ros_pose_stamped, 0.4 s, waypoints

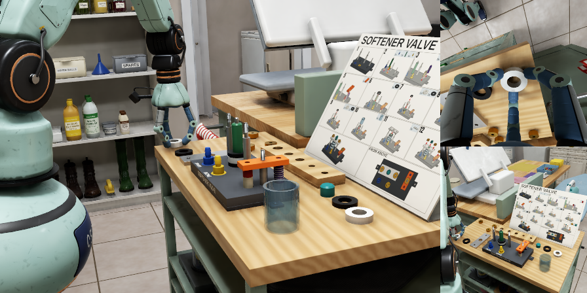R 274 366 20, 0 0 -100, 68 73 0, 36, tips 0 -26 146, 23 12 146, -23 13 146. Base. Camera 174 -890 340, 16 95 -26, 98 -19 -5
pose: {position: {x: 0.2738, y: 0.3664, z: 0.0198}, orientation: {x: 0.366, y: 0.931, z: -0.002, w: 0.001}}
gripper: {position: 0.0365}
thumb: {thumb_x: 0.0000, thumb_y: -0.0259, thumb_z: 0.1458}
index: {index_x: 0.0231, index_y: 0.0124, index_z: 0.1460}
middle: {middle_x: -0.0232, middle_y: 0.0130, middle_z: 0.1462}
base: {forward: 0.0000, left: 0.0000, turn_left: 0.000}

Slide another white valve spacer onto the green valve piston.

pose: {position: {x: 0.2870, y: 0.3330, z: 0.0566}, orientation: {x: 0.399, y: 0.917, z: -0.001, w: 0.001}}
gripper: {position: 0.0221}
thumb: {thumb_x: 0.0000, thumb_y: -0.0169, thumb_z: 0.1428}
index: {index_x: 0.0103, index_y: 0.0056, index_z: 0.1410}
middle: {middle_x: -0.0100, middle_y: 0.0058, middle_z: 0.1411}
base: {forward: -0.0002, left: 0.0000, turn_left: 0.000}
